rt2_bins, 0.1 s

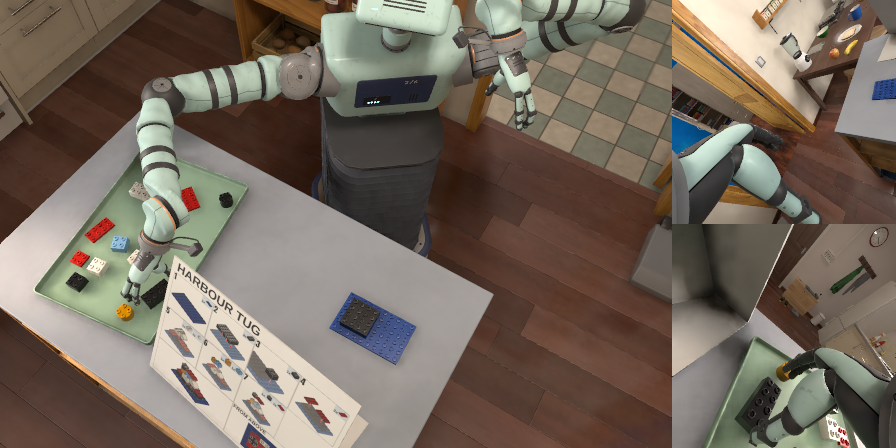R 551 -579 54, 0 0 -100, 62 -78 0, 74, tips 13 -4 104, 17 83 105, 3 83 105. L 382 158 334, 0 0 -100, -91 -42 0, 81, tips 13 10 103, 18 -89 104, 3 -90 105. Base. Camera 1121 -257 1199, -51 6 -86, 11 99 0

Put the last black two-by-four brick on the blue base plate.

0 128 128 126 128 128 128 20 128 128 128 128 128 128 128 128 128 128 128 128 128 128 128 0 128 128 128 128 128 128 128 128 128 128 128 128
